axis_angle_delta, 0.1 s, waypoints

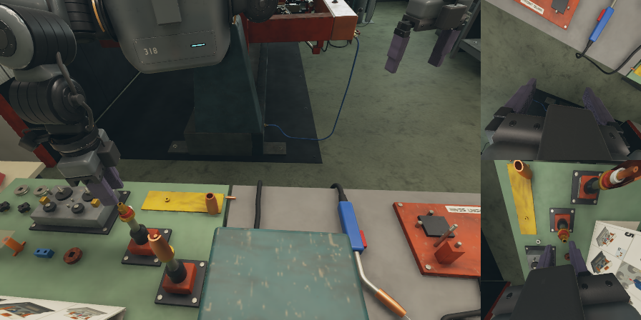R 482 -155 1078, 1 0 -100, 100 -5 1, 32. L 376 520 1210, 0 0 -100, 0 -100 0, 94. Base. Camera 840 70 1451, -72 8 -69, 17 98 -6

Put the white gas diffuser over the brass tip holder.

right position: -3.6 -1.7 -1.0; rotation: -0.03 0.69 0.72 0.5; gripper: 3.6
left position: 0.0 0.0 0.0
base: 0.0 -0.1 0.0
